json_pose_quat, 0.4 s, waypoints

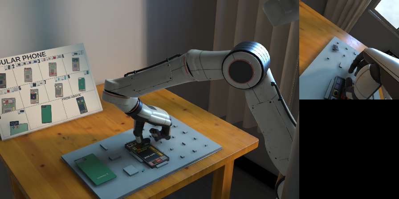R 534 225 765, 2 -3 -100, 13 -99 4, 6, tips 23 48 152, 25 88 157, 9 62 106, -14 57 94, -30 55 85. Camera -494 671 1511, 82 -35 -45, -39 -92 0
{"arm": {"position": [0.534, 0.225, 0.765], "rotation": [0.018, 0.998, 0.065, 0.007], "gripper": 0.006, "thumb": [0.023, 0.048, 0.152], "index": [0.025, 0.088, 0.157], "middle": [0.009, 0.062, 0.106], "ring": [-0.014, 0.057, 0.094], "little": [-0.030, 0.055, 0.085]}}

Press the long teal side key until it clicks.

{"arm": {"position": [0.532, 0.221, 0.770], "rotation": [0.025, 0.998, 0.063, 0.002], "gripper": 0.009, "thumb": [0.025, 0.045, 0.156], "index": [0.025, 0.086, 0.156], "middle": [0.009, 0.062, 0.105], "little": [-0.030, 0.055, 0.084]}}
